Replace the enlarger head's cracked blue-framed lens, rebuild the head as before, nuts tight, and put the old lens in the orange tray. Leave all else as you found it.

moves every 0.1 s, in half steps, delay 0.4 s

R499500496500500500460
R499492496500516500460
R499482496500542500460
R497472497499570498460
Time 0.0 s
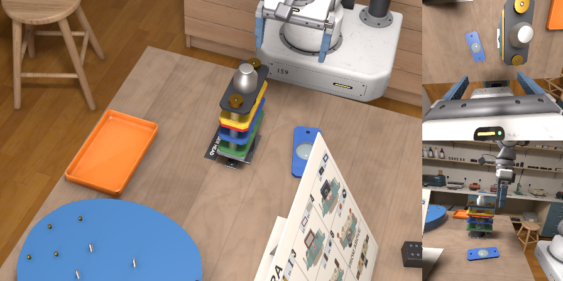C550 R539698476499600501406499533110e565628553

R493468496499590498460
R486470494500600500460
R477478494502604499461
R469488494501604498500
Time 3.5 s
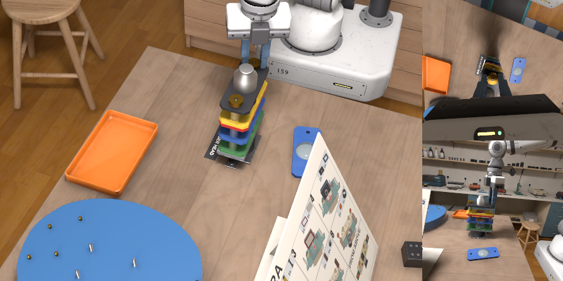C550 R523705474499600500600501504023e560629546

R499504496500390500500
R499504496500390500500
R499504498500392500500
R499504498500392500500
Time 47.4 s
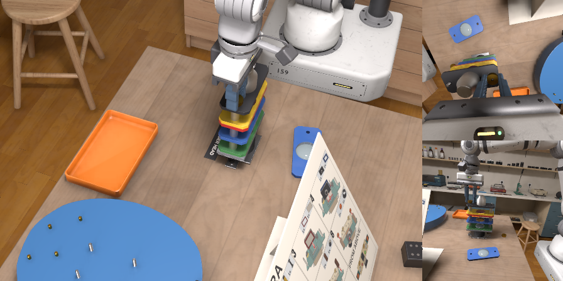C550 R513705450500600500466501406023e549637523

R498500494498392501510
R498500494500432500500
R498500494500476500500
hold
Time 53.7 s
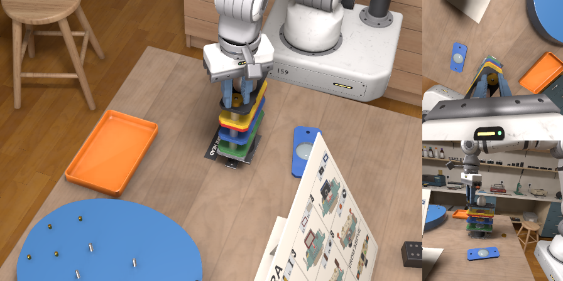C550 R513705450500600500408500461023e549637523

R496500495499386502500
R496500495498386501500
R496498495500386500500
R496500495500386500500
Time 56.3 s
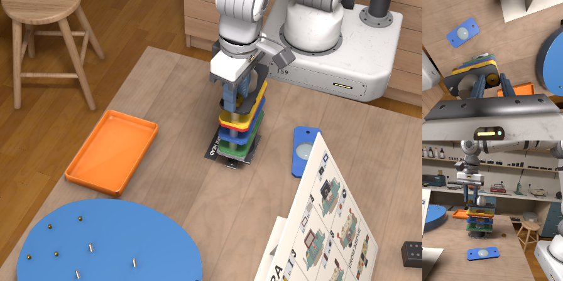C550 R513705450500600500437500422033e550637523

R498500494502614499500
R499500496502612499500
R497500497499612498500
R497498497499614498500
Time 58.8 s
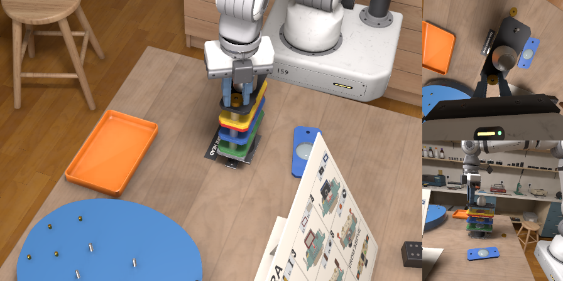C550 R513705450500600500598500517023e550637523

R498500494500386500500
R498500494500386500500
R498500494498386501500
R498500494498388501500
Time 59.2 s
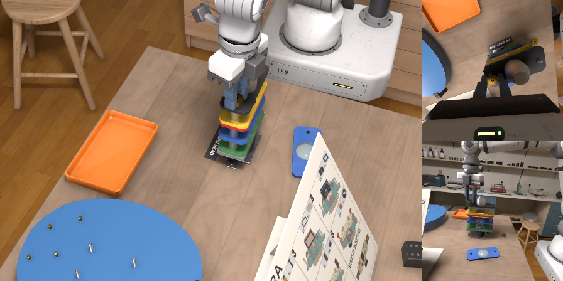C550 R513705450500600500554500584023e550637523

R498500494498388501500
R498500494498386501500
R498500494498386501500
R496500495500386500500
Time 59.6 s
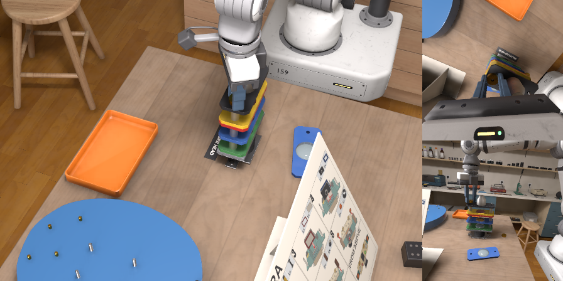C550 R513704450500600500472500596023e549637523

R496500495500386500500
R496500495500386500500
R496500495498386501500
R496500495498388501500
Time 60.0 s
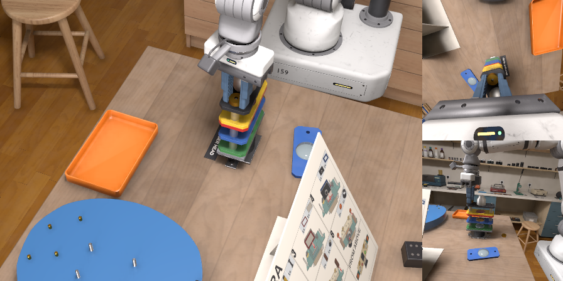C550 R513704450500600500415500553023e549637523

R496500495498388501500
R496500495501386502500
R496500495499386502500
R496500495498386501500
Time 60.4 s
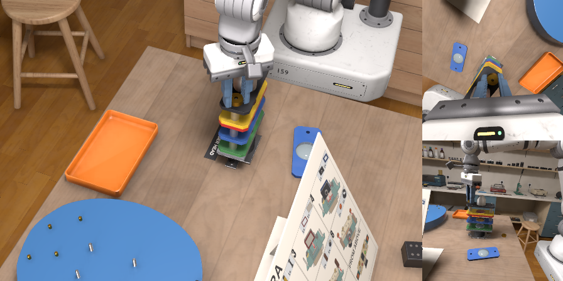C550 R513704450500600500404500471023e549637523

R496500495498386501500
R496500495498386501500
R496500495498386501500
R496500495498388501500
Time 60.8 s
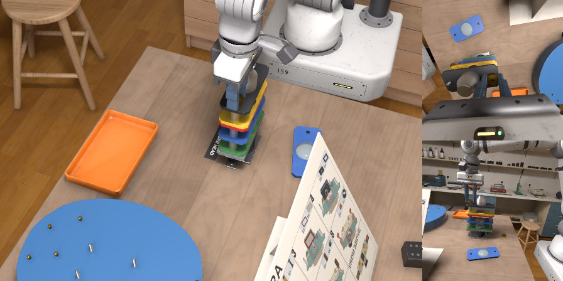C550 R513704450500600500468500405023e549637523

R496500495498396501510
R496500495498434501500
R496500495500474500500
hold
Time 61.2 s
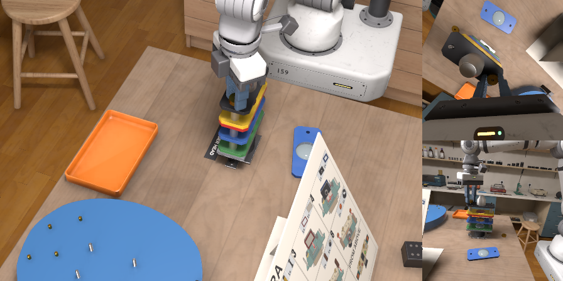C550 R513704450500600501550501413023e549637523

hold
hold
R499498496500548500500
R499498496500594500500
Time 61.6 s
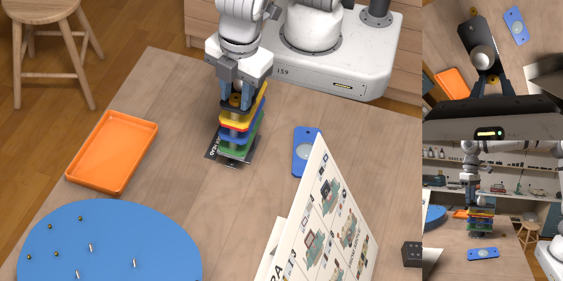C550 R513704450500600501580501440033e549637523

R498500494500612500500
R496500495500614500500
R496500495499614498500
R497500497499614498500
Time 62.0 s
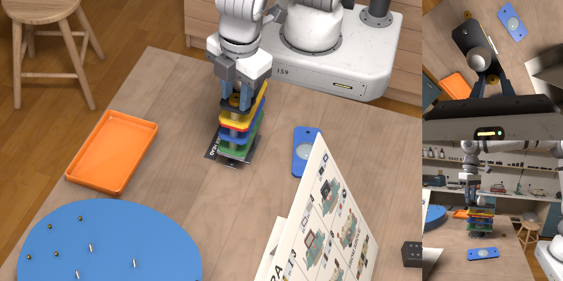C550 R513704450500600500564501423033e550637523

R499500496502614499500
R498498494502612499500
R496498495500612500500
R497500497500614500500
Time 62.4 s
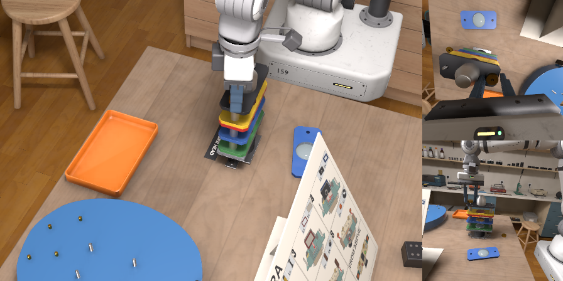C550 R513704450500600500484500401033e550637523

R499500496501614498500
R498500494501614498500
R496500495500614500500
R497500497500612500500
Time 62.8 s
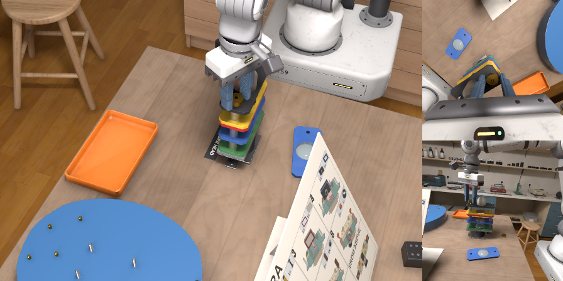C550 R513704450500600500422500437033e550637523

R499500496500612500500
R496500495502614499500
R496498495501614498500
R496500495499614498500
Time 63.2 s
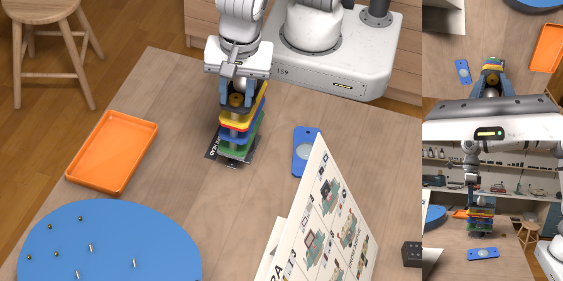C550 R513704450500600500404500527033e550637523

R497500497500614500500
R499500496500612500500
R498500494500612500500
R498500494500614500500
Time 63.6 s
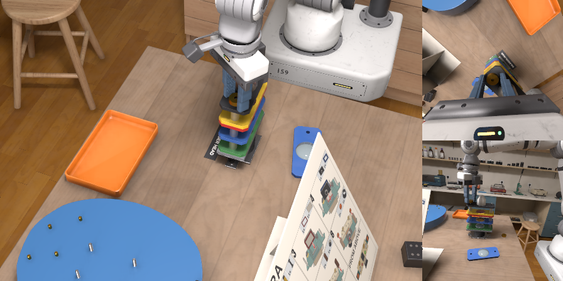C550 R513704450500600500457500590033e549637523

R496498495499614498500
R497498497499614498500
R497500497502614499500
R498500494502604499467
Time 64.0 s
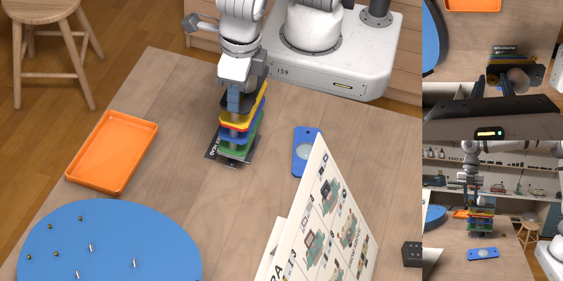C550 R513704450499600500539500592033e550637523

R498500494500566500500
hold
R497500497500504500500
hold
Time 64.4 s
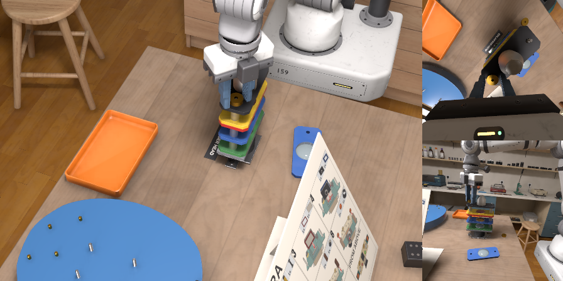C550 R513704450500600501595500533033e550637523

hold
R496498495500452500500
R496498495500406500500
R496498495500390500500
R496498495500388500500
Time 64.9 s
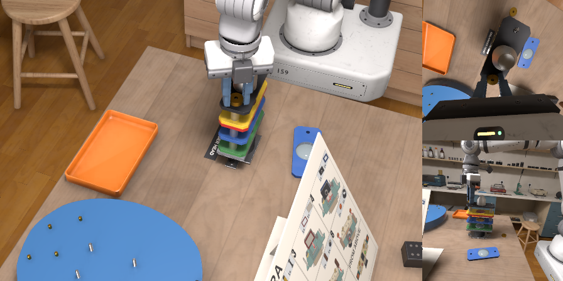C550 R513704450500600500599500513024e550637523

R496498495500388500500
R496498495500388500500
R496498495498386501500
R496496495498386501500
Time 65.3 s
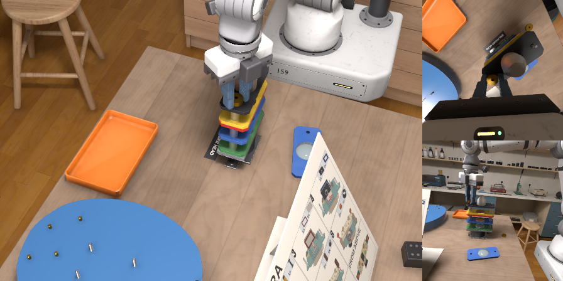C550 R513704450500600500578500563024e549637523

R496496495498388501500
R496496495501388502500
R496496495501388502500
R496496495500388500500
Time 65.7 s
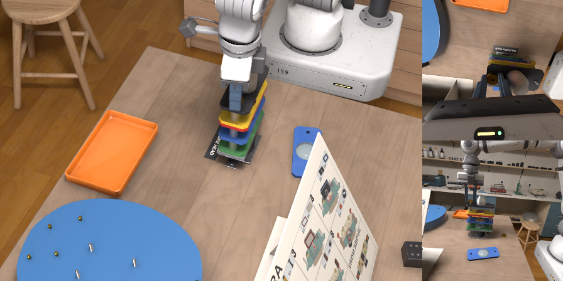C550 R513704450500600500505500600024e549637523

R496496495498388501500
R496496495498386501500
R496496495500386500500
R496496495500388500500
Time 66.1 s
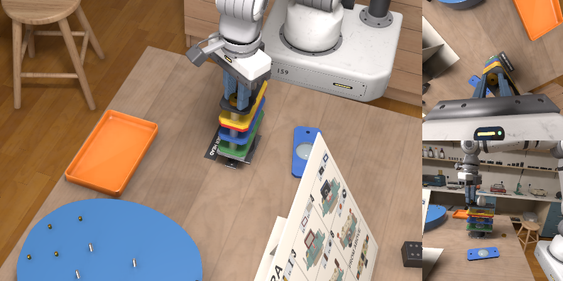C550 R513704450500600501437499578024e550637523

R496496495498388501500
R496494495498388501500
R496494495501388502500
R496494495501386502500
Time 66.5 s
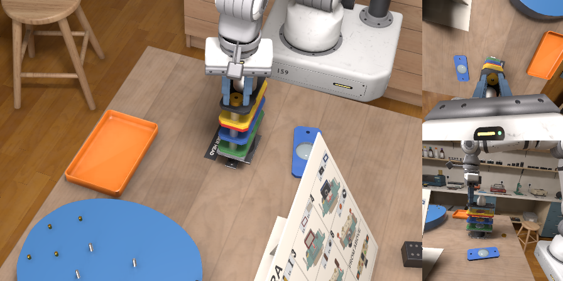C550 R513704450500600500400500494024e549637523

R498494494498386501500
R499496496498388501500
R497500497500388500500
R496500495500396500500
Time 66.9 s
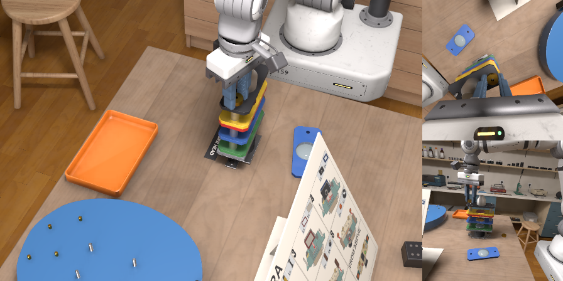C550 R513704450500600501437501422024e549637523

R498500494500434500500
hold
R497500497500496500500
hold
